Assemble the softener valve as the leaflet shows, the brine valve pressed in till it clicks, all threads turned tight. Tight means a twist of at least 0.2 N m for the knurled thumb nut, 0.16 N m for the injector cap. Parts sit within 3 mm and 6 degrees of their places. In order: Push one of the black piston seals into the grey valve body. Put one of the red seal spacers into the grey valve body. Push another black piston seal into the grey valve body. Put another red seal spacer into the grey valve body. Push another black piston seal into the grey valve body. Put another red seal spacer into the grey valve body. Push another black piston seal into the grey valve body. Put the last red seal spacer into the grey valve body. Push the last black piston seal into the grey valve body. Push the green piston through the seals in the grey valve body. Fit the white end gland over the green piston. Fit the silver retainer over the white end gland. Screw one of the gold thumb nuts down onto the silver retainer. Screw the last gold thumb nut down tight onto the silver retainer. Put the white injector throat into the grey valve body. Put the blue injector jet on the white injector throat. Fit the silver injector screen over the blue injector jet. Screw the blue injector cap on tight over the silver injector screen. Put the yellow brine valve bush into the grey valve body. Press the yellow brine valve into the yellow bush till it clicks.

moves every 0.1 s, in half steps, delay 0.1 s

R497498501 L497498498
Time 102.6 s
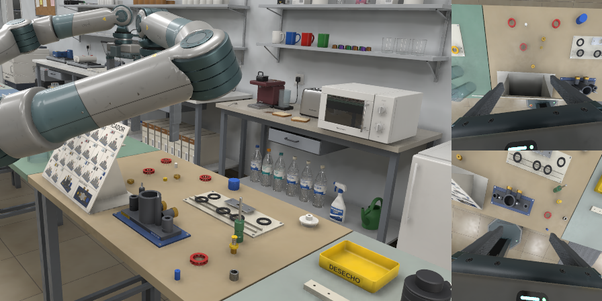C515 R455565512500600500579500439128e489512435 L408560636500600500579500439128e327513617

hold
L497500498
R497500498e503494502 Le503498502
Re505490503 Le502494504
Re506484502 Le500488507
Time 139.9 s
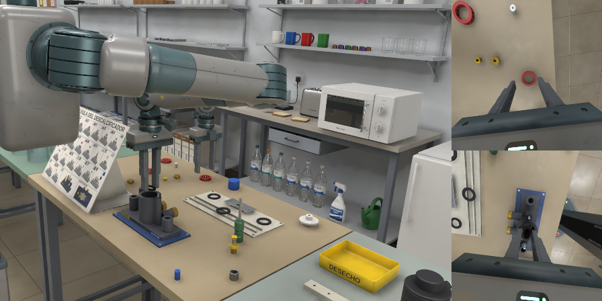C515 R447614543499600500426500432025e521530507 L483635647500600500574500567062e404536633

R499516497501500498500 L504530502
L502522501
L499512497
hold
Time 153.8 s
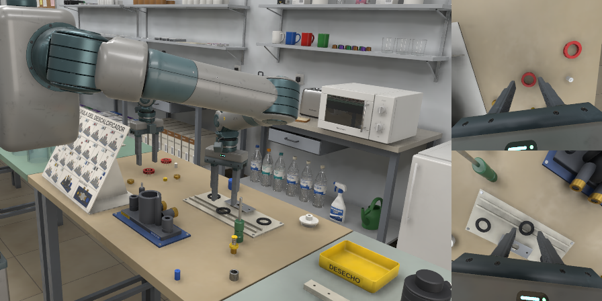C515 R502633568500600500410500544058e527536492 L424634660500600500574500568062e349525652

L502496494
hold
hold
hold
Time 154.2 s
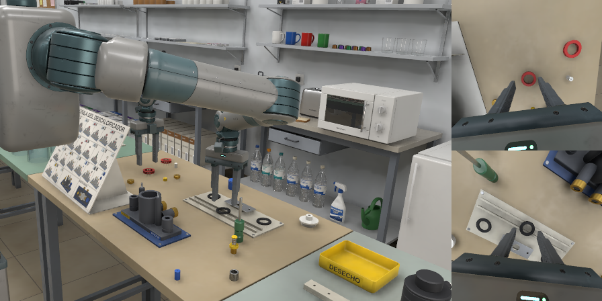C515 R502633568500600500410500544058e527536492 L424634660500600500574500568062e350525652

R498518495
R495534491
R494544489
R497534492
R500520496
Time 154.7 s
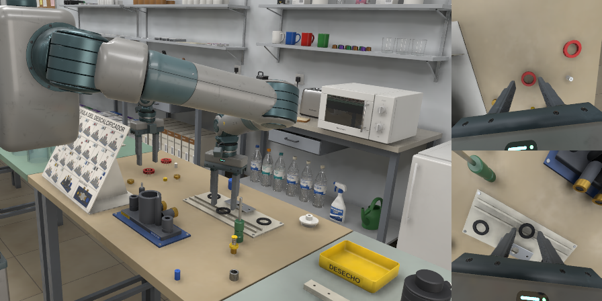C515 R502637567500600500410500544058e526539492 L424634660500600500574500568062e350525652

hold
hold
R499498497500500500462
hold
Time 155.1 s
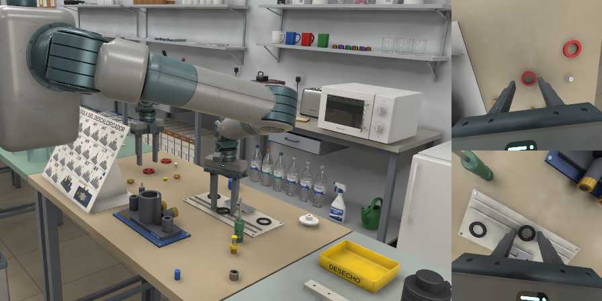C515 R502640567500600500410500544058e526540492 L424634660500600500574500568062e350525652

hold
hold
hold
hold
R497474497502498501500
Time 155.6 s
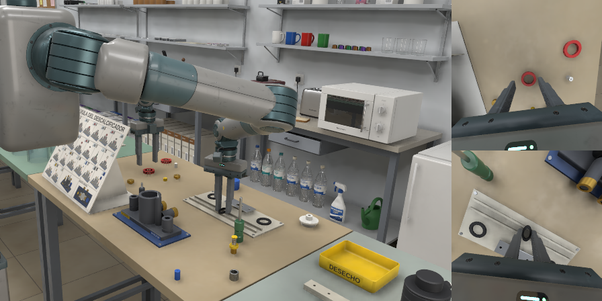C515 R502640567500600499410500544025e526540492 L424634660500600500574500568062e350525652

R492450494502494501500
R470424485500482500500
R444416474500466500500e511444500
R416416464500448500500e507446503
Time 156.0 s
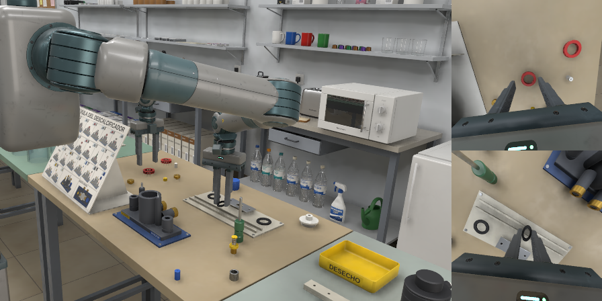C515 R499632566500600500408500539025e527537490 L424634660500600500574500568062e350525652

R400422455500438500500e506448507
R389430450497430501500
R385436448497428501500
R381440447497426501500
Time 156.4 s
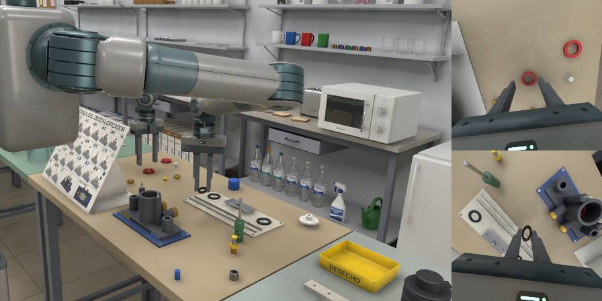C515 R482619559501600501400501504025e529527491 L424634660500600500574500568062e350525652

R380444446499426502500
R378452445499424502500e480470552
R380458446499424502500
R391474451497432501500
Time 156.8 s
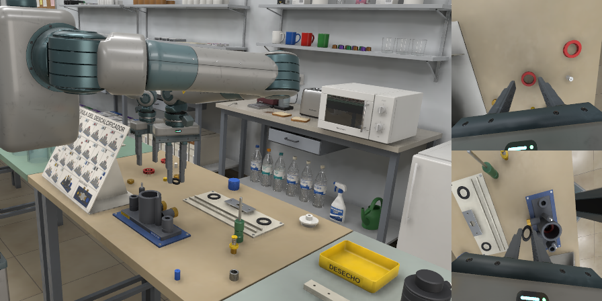C515 R462610550500600501408501461025e527522497 L424634660500600500574500568062e350525652

R409494459497444501500
R440520472497464501500
R466536483499480502500
R485532489
